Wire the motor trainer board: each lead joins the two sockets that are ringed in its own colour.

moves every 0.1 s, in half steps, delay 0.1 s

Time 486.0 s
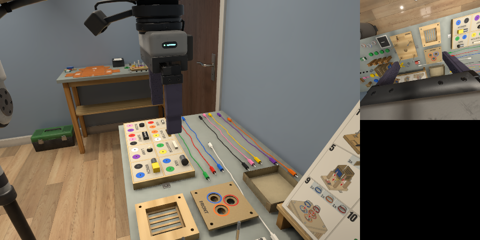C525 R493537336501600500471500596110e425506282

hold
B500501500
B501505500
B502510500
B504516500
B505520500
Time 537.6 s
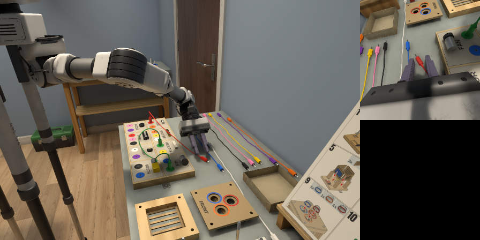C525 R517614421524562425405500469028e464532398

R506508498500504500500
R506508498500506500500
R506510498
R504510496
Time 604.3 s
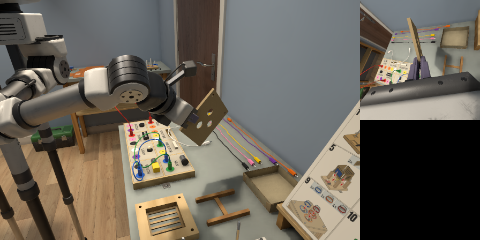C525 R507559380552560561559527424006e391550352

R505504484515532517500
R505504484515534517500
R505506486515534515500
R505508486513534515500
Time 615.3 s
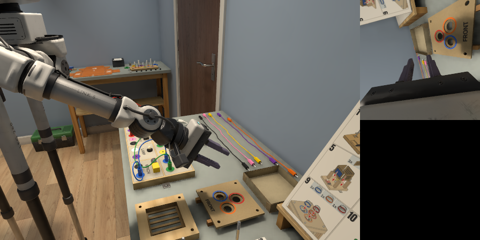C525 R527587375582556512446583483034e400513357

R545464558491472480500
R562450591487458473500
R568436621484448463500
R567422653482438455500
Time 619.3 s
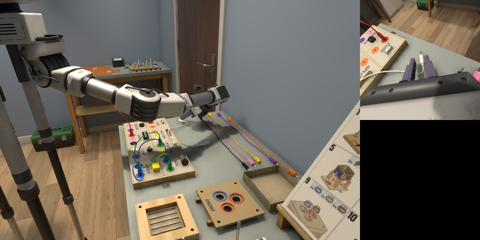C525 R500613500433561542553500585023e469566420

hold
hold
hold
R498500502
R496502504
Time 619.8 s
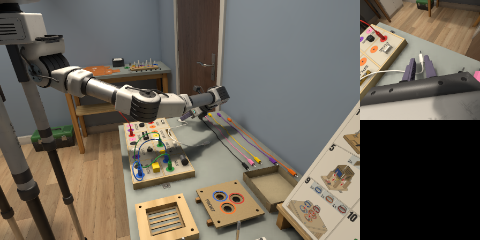C525 R500613500433562542553500585023e469566420

R494506506
R492506508
R492506508
R494506506
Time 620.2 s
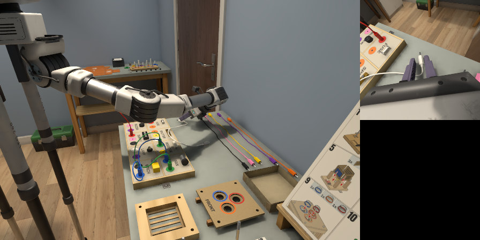C525 R499614502433562542553500585023e469567420

R494508504e502498500
R494510504
R496510504
R496512502
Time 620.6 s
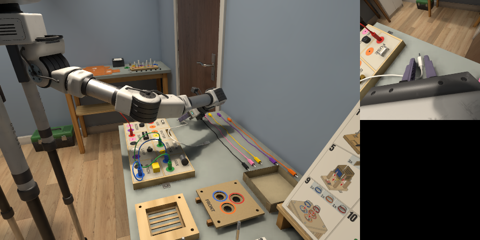C525 R498616503433562542553500585023e469567420

R496512502
R498512500
R500512500
R500500500
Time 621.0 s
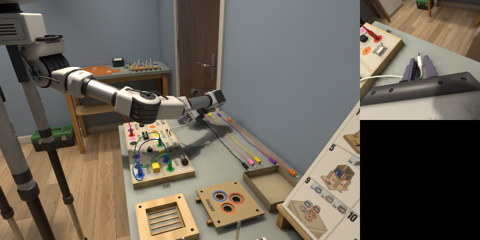C525 R497618503433561542553500585022e469568420

hold
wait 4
R500500500500500500477
hold
R502500500
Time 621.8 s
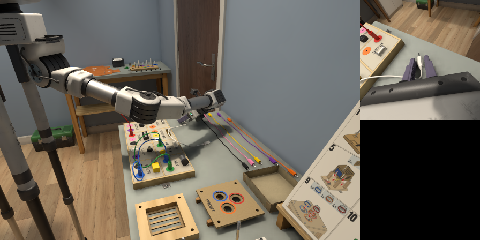C525 R497618503433562542553500585023e469568420

hold
hold
hold
hold
R498488496498504498500
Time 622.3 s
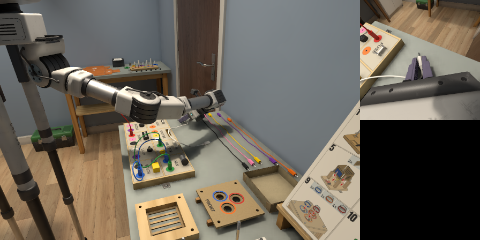C525 R497618503433562542553500585012e469568420

R496472494496508494500
R496460490491514486500
R495460486487520481500
R493460480483526479500
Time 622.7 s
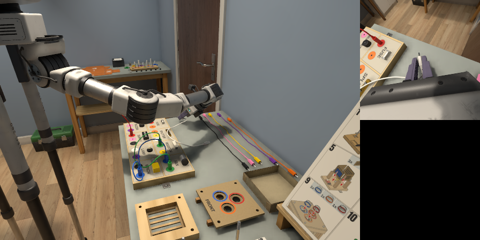C525 R496611501443570543561500579012e467563411

R491460478483528479500
R489458474481526479500
R489460470481526481500
R486460467479526481500
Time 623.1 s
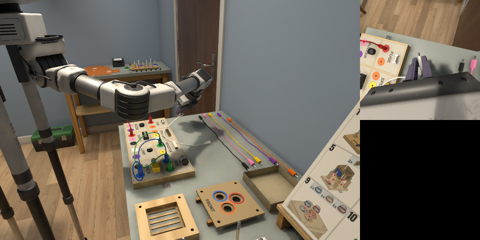C525 R494603496463582542575500566012e464552397

R484460463479526483500
R484458461477526485500
R484458459477526485500
R482460457475526485500
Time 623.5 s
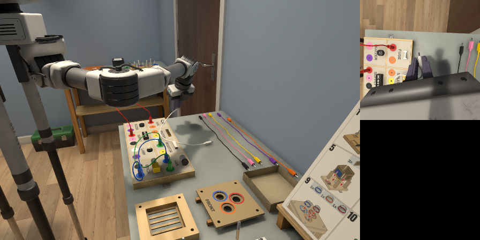C525 R490594488480592534586500551012e459538389

R480462455475526487500
R482462453475528489500
R482464453474528491500
R480468453474526491500e476422497
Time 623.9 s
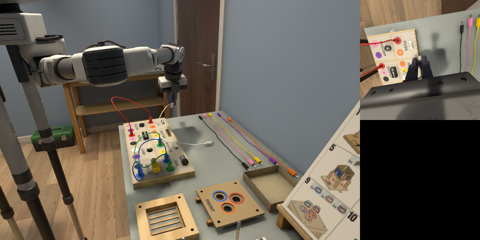C525 R486587478493598519595500533012e454523385

R480472453472526491500
R480478453472526493500
R482482453472526495500e488458507
R482486455474526497500e496484504
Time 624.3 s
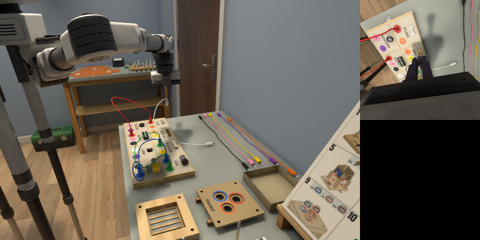C525 R482582468500600500599500514012e449510385

R482490459472526497500e504500504
R482496461472526499500e510508510
R484502463472526501500e513498515
R486508465472526501500e513486523
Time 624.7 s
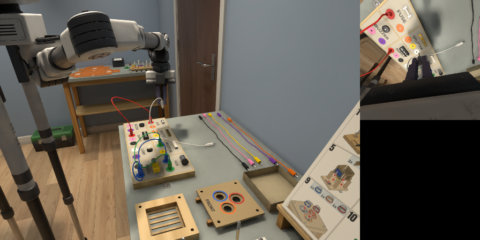C525 R478581460499598481600500495012e451510387

R487514469472526503500
R487522473472526503500
R489526474472526505500
R491532478472526507500
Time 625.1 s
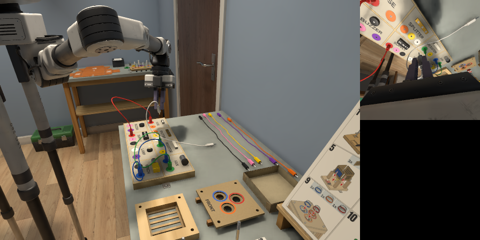C525 R475585454491592462597500476012e454507393

R493536482472526507500
R493542486472526509500
R493548488474526511500e534518548
R496554492480520509500e530522541
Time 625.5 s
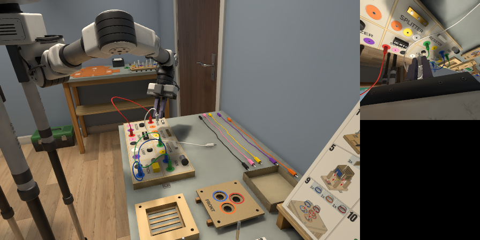C525 R474594451476582449591501458012e462511402

R498556496488512505500
R498550498
R500538498498502500500
R500522500500500500500
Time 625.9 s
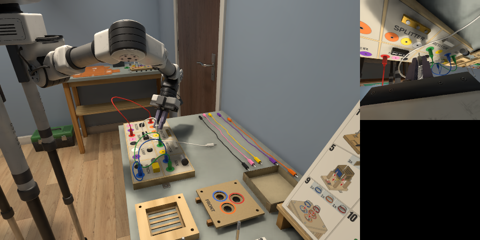C525 R474604450471579446588500453012e465516406

R500510500
R500502500
hold
hold
R500500500
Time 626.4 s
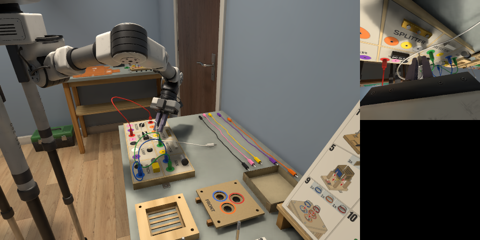C525 R474605450471579446588500453012e466517406

R500504500
R498508500
R498512500
R498512500
R500512500
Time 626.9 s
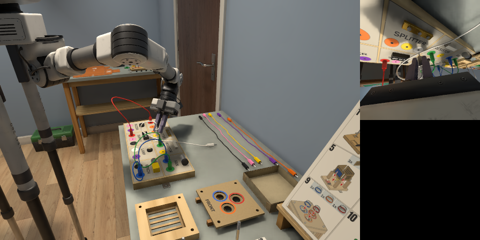C525 R473607450471579446588500453012e466519407

R500512500
R500514500
R500514500
R498516498
